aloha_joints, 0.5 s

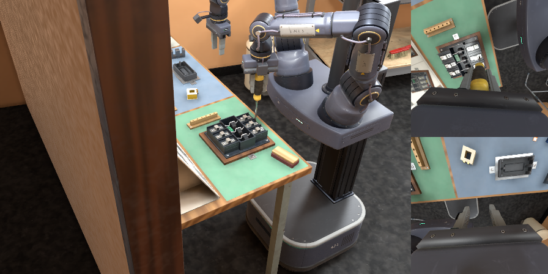R joints -46 -3 -48 114 -24 69 7, 339 -290 1028, 0 0 -100, 0 -100 0, 45. L joints -6 23 36 99 -29 78 -61, 385 57 1059, 0 1 -100, -93 38 0, 29. Torso joints 500. Base. Camera 1146 1092 1915, -36 -67 -64, -88 48 0
[-0.109, 0.405, 0.624, 1.723, -0.509, 1.368, -1.058, 0.26, -0.807, -0.046, -0.833, 1.990, -0.411, 1.203, 0.124, 0.41, 0.500, 0.000, 0.000, 0.000]

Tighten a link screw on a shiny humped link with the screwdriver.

[-0.171, 0.382, 0.549, 1.696, -0.469, 1.389, -0.686, 0.00, -0.807, -0.045, -0.834, 1.991, -0.410, 1.202, 0.124, 0.41, 0.500, 0.000, 0.000, 0.000]
